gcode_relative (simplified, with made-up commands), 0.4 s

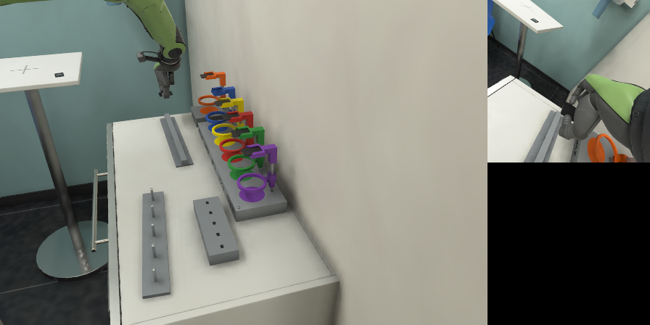R 403 -600 97, 0 3 -100, 100 4 0, 16, tips 18 25 107, 18 67 108, 7 45 63, -11 43 55. Base. Camera -786 -500 602, 80 -24 -54, -29 -96 0

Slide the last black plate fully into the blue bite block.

G91 G1 X-36.1 Y-21.6 Z15.1 A7.6 B0.7 C2.3 S0.5
M100 (thumb) -1.5 0.0 0.4
M100 (index) 0.2 -1.1 -0.5
